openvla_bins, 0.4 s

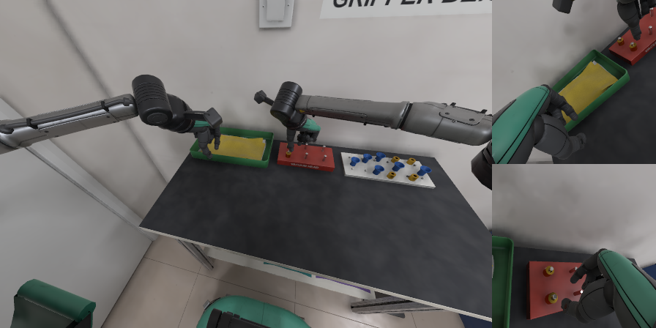R 168 -63 553, 6 68 73, 75 -51 42, 15, tips 15 26 124, 15 68 126, 7 43 74, -10 40 66, -21 39 59. L -96 -41 480, 5 69 73, -36 69 -63, 12, tips 15 -27 124, 15 -66 126, 6 -43 74, -10 -40 66, -21 -39 60. Base. Head 14 35. Camera 446, -5 -68 -73

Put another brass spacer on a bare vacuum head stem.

159 129 124 127 126 126 42 128 128 128 128 128 128 128 128 128 128 128 128 128 128 128 128 128 128 128 128 128 33 128 128 128 128 128 128 128 128 128 128 128 128 128 128 128 128 128 128 128 128
